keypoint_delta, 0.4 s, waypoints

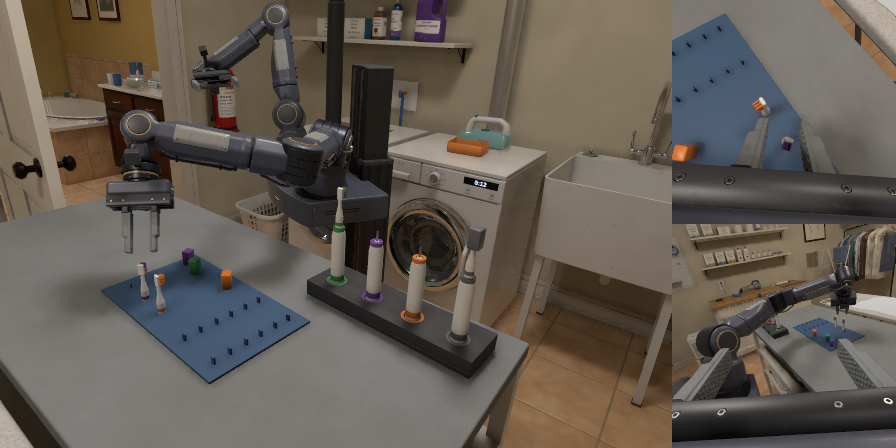R -364 168 1457, 41 7 -91, -91 8 -41, 110. L -348 377 744, 10 83 -55, -99 1 -17, 32. Base. Camera 502, 1 40 92, 100 -3 0

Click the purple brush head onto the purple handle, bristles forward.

R500500500501500500501500500 L487600505507499495505499502 B500500500
